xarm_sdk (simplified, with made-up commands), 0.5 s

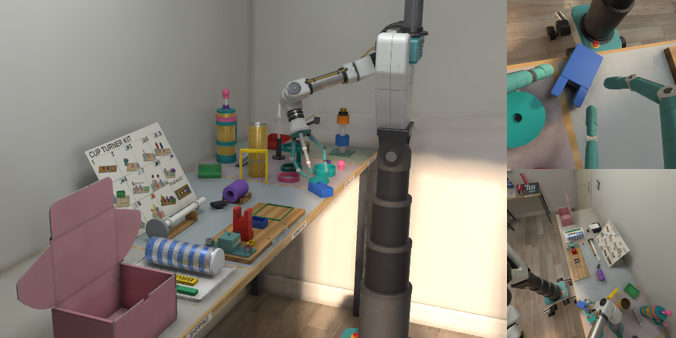R 334 -324 74, -40 42 -82, 73 69 0, 60, tips 0 -60 199, 22 12 200, -22 13 200. Base. Camera -274 2149 869, 30 -91 -30, -95 -32 0
arm.set_servo_cartesian([334.3, -324.0, 74.2, 179.9, -35.3, 133.6])
arm.set_gripper_position(293)
arm.move_thumb(0.0, -59.8, 199.3)
arm.move_index(21.5, 12.3, 200.2)
arm.move_middle(-21.5, 12.6, 200.2)
base.move(0.0, 0.0, 0.0)

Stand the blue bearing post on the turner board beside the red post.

arm.set_servo_cartesian([334.0, -321.2, 66.0, 179.9, -35.3, 133.6])
arm.set_gripper_position(249)
arm.move_thumb(0.0, -60.3, 199.3)
arm.move_index(15.5, 9.2, 199.5)
arm.move_middle(-15.5, 8.6, 199.5)
base.move(0.1, -0.1, 0.0)
